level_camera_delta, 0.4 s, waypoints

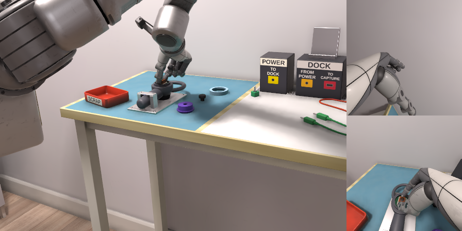R -51 319 1137, -43 85 32, 60 0 80, 7, tips 16 33 134, 17 66 136, 7 47 80, -11 44 71. L -459 78 1394, 99 -4 10, 9 -17 -98, 104, tips 9 10 133, 25 -112 135, 6 -113 135, -11 -113 131. Base. Camera 1185, -2 36 93, 100 7 0

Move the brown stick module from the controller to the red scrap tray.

R500503500500500500493t500508498i501491497m500500500r500500499 L500500501500500500500 B500501500
